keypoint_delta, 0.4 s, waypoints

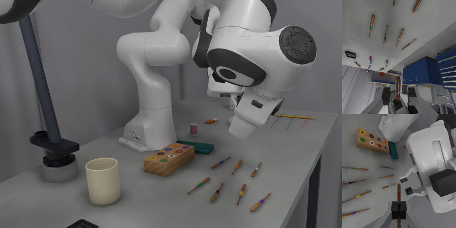R 175 218 821, -10 57 82, 52 -67 53, 3. L 181 242 888, -13 77 -63, 99 9 -9, 28. Camera 1296, -1 27 96, 100 4 0

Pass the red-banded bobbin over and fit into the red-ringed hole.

R450500576501530469497540469 L548451569508528541508529540
